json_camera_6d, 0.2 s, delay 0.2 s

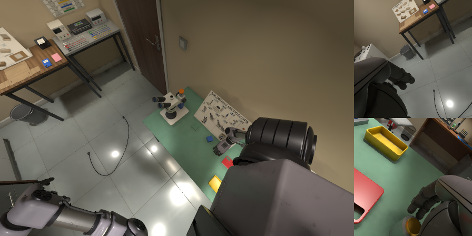R 353 268 993, 0 42 91, -75 60 -28, 50, tips 15 14 124, 23 79 126, 5 79 125, -14 79 121, -35 80 110. L -482 292 494, 0 41 91, 84 49 -22, 96, tips 15 12 123, 26 -105 124, 5 -106 125, -16 -106 122, -40 -102 103. Base. Head -57 66. Camera 1057, 0 -41 -91
{"right": {"position": [0.353, 0.268, 0.993], "rotation": [0.666, 0.679, -0.308, -0.746, 0.605, -0.279], "gripper": 0.050, "thumb": [0.015, 0.014, 0.124], "index": [0.023, 0.079, 0.126], "middle": [0.005, 0.079, 0.125], "ring": [-0.014, 0.079, 0.121], "little": [-0.035, 0.080, 0.110]}, "left": {"position": [-0.482, 0.292, 0.494], "rotation": [0.538, -0.768, 0.348, 0.843, 0.490, -0.221], "gripper": 0.096, "thumb": [0.015, 0.012, 0.123], "index": [0.026, -0.105, 0.124], "middle": [0.005, -0.106, 0.125], "ring": [-0.016, -0.106, 0.122], "little": [-0.040, -0.102, 0.103]}, "base": [0.000, 0.000, 0.000], "head": [-1.003, 1.145]}

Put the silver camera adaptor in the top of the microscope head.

{"right": {"position": [0.353, 0.269, 0.997], "rotation": [0.667, 0.678, -0.310, -0.745, 0.607, -0.276], "gripper": 0.044, "thumb": [0.015, 0.019, 0.124], "index": [0.023, 0.076, 0.126], "middle": [0.005, 0.076, 0.125], "ring": [-0.014, 0.076, 0.121], "little": [-0.035, 0.079, 0.110]}, "left": {"position": [-0.483, 0.293, 0.494], "rotation": [0.538, -0.768, 0.347, 0.843, 0.490, -0.221], "gripper": 0.096, "thumb": [0.015, 0.012, 0.123], "index": [0.026, -0.105, 0.124], "middle": [0.005, -0.106, 0.125], "ring": [-0.016, -0.106, 0.122], "little": [-0.040, -0.102, 0.103]}, "base": [0.000, 0.000, 0.000], "head": [-1.003, 1.145]}
